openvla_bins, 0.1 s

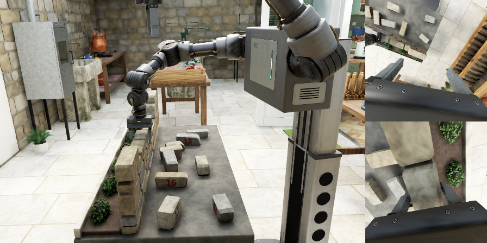R -191 93 1404, 3 96 29, -100 3 1, 71. L -86 -262 881, 3 95 32, 19 31 -93, 110. Base. Camera 702, -3 -95 -32

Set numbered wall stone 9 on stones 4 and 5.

128 128 128 128 128 128 176 128 128 128 128 128 128 255 128 128 128
